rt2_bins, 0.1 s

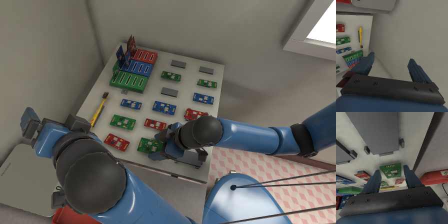R 509 53 19, 54 18 -82, -32 95 0, 63. L 653 217 266, 85 -21 -48, 53 44 73, 94. Base. Camera 363 282 653, 25 -48 -84, -84 -54 6

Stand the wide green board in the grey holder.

0 128 128 128 128 128 128 138 128 128 128 128 128 128 1 128 128 128
